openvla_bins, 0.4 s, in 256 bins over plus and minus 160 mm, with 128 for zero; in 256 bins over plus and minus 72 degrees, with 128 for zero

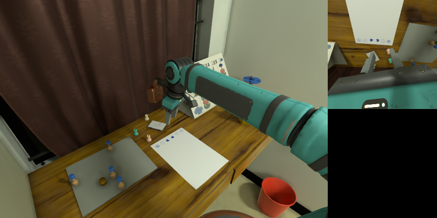R 29 39 731, -12 76 64, -53 50 -68, 42. Camera 617, -4 -83 -56

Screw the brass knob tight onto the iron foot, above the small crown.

67 164 104 126 122 118 96
